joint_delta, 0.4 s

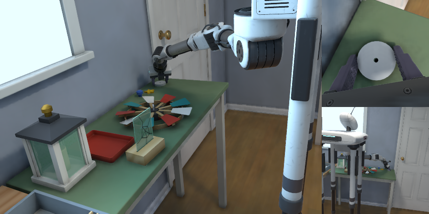R joints 58 87 -114 48 -107 46 58, 862 -504 16, 36 -47 -80, -80 -60 0, 60. Torso joints 658. Base. Camera 62 858 565, 47 -79 -40, -88 -47 -11

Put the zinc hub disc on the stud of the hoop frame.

R521526499554491512527490 B500500500
